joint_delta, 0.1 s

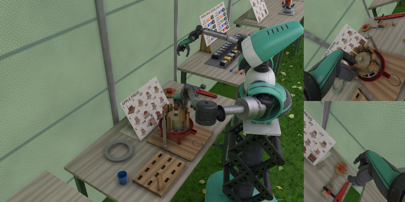R joints 41 86 -24 89 80 -67 10, 491 -535 394, 0 0 -100, 99 -14 0, 27, tips 16 18 124, 15 77 125, 6 43 74, -10 40 66, -21 39 59. L joints 103 37 -107 115 72 -44 36, 427 -24 286, 0 0 -100, -62 79 0, 9, tips 14 -33 124, 23 -57 126, 6 -58 125, -10 -43 56, -22 -41 51. Torso joints 330. Base. Camera 257 1374 1309, 21 -80 -57, -97 -22 -4

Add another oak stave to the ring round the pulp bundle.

R499498499499499501500499t500500500i500500500m500500500r500500500l500500500 L496499498499496502502491t502485495i498509497m500506497r500500500l500500500 B500500500
